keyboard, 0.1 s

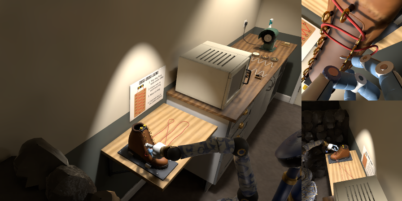R 51 1100 1168, -46 55 70, -76 16 -63, 26, tips 0 28 102, 3 7 146, -25 10 148. Base. Camera 2038, 3 54 84, 100 -5 0

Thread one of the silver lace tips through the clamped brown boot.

> d2 r1 s1 x1 middle 0 1 -1
